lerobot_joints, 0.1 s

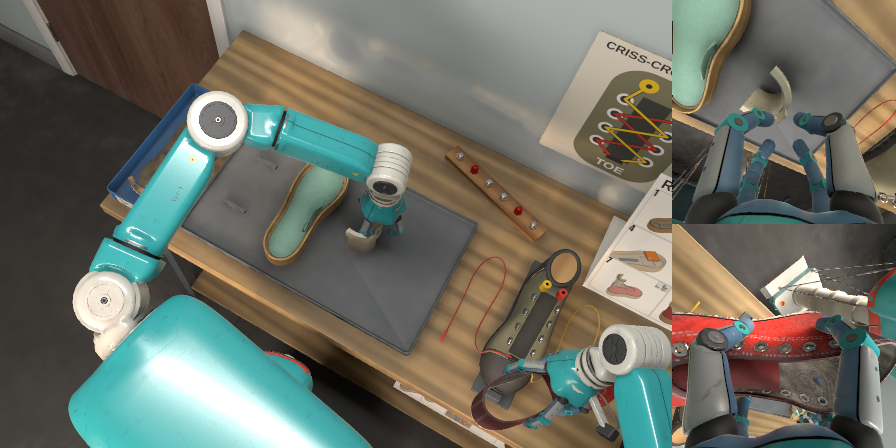R joints 91 81 -77 104 127 -96 -59, 379 -314 262, -31 21 -93, -16 95 27, 93, tips 0 -50 124, 52 0 123, 0 56 124, -62 0 125. L joints 103 36 -96 84 -72 74 60, 496 90 159, 0 1 -100, 100 -7 0, 33, tips 0 23 123, 23 0 123, 0 -24 123, -24 0 123. Torso joints 429. Base. Camera 16 -180 1343, 32 26 -91, 64 -77 1
{"right_j1.pos": 91.2, "right_j2.pos": 81.5, "right_j3.pos": -77.4, "right_j4.pos": 104.0, "right_j5.pos": 127.1, "right_j6.pos": -95.5, "right_j7.pos": -58.5, "right_grip.pos": 74, "right_thumb_x.pos": 0.0, "right_thumb_y.pos": -50.1, "right_thumb_z.pos": 124.0, "right_index_x.pos": 52.0, "right_index_y.pos": 0.0, "right_index_z.pos": 123.4, "right_middle_x.pos": 0.0, "right_middle_y.pos": 56.2, "right_middle_z.pos": 124.0, "right_ring_x.pos": -62.5, "right_ring_y.pos": 0.0, "right_ring_z.pos": 124.6, "left_j1.pos": 103.3, "left_j2.pos": 36.2, "left_j3.pos": -96.2, "left_j4.pos": 84.1, "left_j5.pos": -71.6, "left_j6.pos": 73.7, "left_j7.pos": 60.1, "left_grip.pos": 27, "left_thumb_x.pos": 0.0, "left_thumb_y.pos": 23.2, "left_thumb_z.pos": 123.3, "left_index_x.pos": 23.3, "left_index_y.pos": 0.0, "left_index_z.pos": 123.0, "left_middle_x.pos": 0.0, "left_middle_y.pos": -23.7, "left_middle_z.pos": 123.1, "left_ring_x.pos": -23.7, "left_ring_y.pos": 0.0, "left_ring_z.pos": 122.9, "t1.pos": 428.8, "forward.pos": 0.0, "left.pos": 0.0, "turn_left.pos": 0.0}

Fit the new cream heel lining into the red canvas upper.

{"right_j1.pos": 91.2, "right_j2.pos": 81.4, "right_j3.pos": -77.3, "right_j4.pos": 103.9, "right_j5.pos": 127.1, "right_j6.pos": -95.6, "right_j7.pos": -58.5, "right_grip.pos": 62, "right_thumb_x.pos": 0.0, "right_thumb_y.pos": -24.6, "right_thumb_z.pos": 119.6, "right_index_x.pos": 7.0, "right_index_y.pos": 0.0, "right_index_z.pos": 111.3, "right_middle_x.pos": 0.0, "right_middle_y.pos": 9.5, "right_middle_z.pos": 114.9, "right_ring_x.pos": -13.8, "right_ring_y.pos": 0.0, "right_ring_z.pos": 119.4, "left_j1.pos": 102.6, "left_j2.pos": 36.1, "left_j3.pos": -96.6, "left_j4.pos": 84.3, "left_j5.pos": -72.2, "left_j6.pos": 72.9, "left_j7.pos": 60.7, "left_grip.pos": 27, "left_thumb_x.pos": 0.0, "left_thumb_y.pos": 22.9, "left_thumb_z.pos": 123.6, "left_index_x.pos": 22.8, "left_index_y.pos": 0.0, "left_index_z.pos": 123.0, "left_middle_x.pos": 0.0, "left_middle_y.pos": -24.2, "left_middle_z.pos": 123.2, "left_ring_x.pos": -23.7, "left_ring_y.pos": 0.0, "left_ring_z.pos": 122.8, "t1.pos": 428.8, "forward.pos": 0.0, "left.pos": 0.0, "turn_left.pos": 0.0}
